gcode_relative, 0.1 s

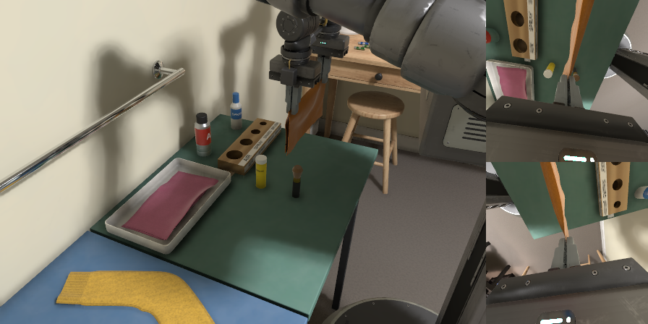R 372 -317 220, 0 0 -100, 99 -16 0, 2. L 406 -111 219, 0 0 -100, -99 16 0, 2. Base. Camera 198 786 685, 29 -77 -56, -94 -34 -1

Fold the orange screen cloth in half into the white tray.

T1 G91 G1 X1.6 Y-0.9 Z9.2 A0.0 B0.0 C0.0 S0.0
T2 G91 G1 X1.8 Y-0.4 Z9.1 A0.0 B0.0 C0.0 S0.0
